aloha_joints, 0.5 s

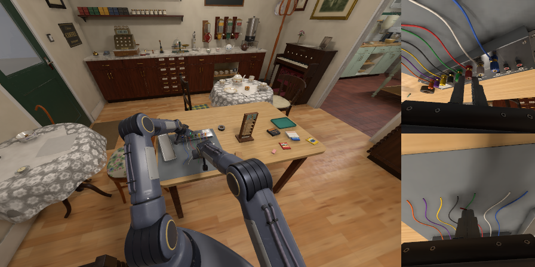R joints -51 79 -11 56 -11 31 14, 526 303 789, 37 33 -87, -67 74 0, 0. L joints 34 46 9 73 -5 18 -33, 655 463 808, 63 0 -77, 0 100 0, 13. Torso joints 435. Camera 47 43 1457, 66 35 -66, 47 -88 0
[0.585, 0.800, 0.154, 1.279, -0.082, 0.315, -0.582, 0.11, -0.897, 1.371, -0.185, 0.984, -0.197, 0.536, 0.238, 0.00, 0.435]

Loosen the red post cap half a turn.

[0.048, 0.873, -0.553, 1.351, 0.051, 0.179, 0.078, 0.00, -0.898, 1.370, -0.186, 0.986, -0.197, 0.535, 0.239, 0.02, 0.435]
